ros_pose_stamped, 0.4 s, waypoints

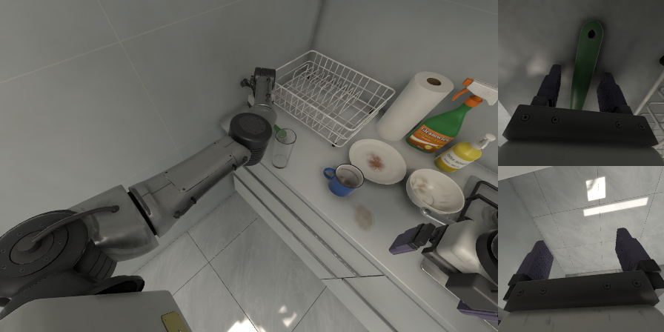R 431 -126 268, 0 0 -100, 0 -100 0, 94. L 659 495 19, 1 10 -99, 99 -14 0, 55. Camera 206 51 603, 35 39 -85, 75 -67 0
right_pose: {position: {x: 0.4308, y: -0.1260, z: 0.2678}, orientation: {x: -1.000, y: 0.000, z: 0.000, w: 0.000}}
right_gripper: {position: 0.0940}
left_pose: {position: {x: 0.6593, y: 0.4949, z: 0.0191}, orientation: {x: -0.754, y: -0.655, z: -0.039, w: 0.036}}
left_gripper: {position: 0.0550}

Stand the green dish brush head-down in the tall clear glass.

right_pose: {position: {x: 0.4309, y: -0.1259, z: 0.2678}, orientation: {x: -1.000, y: 0.000, z: 0.000, w: 0.000}}
left_pose: {position: {x: 0.6589, y: 0.4949, z: 0.0174}, orientation: {x: -0.754, y: -0.655, z: -0.039, w: 0.037}}
left_gripper: {position: 0.0000}
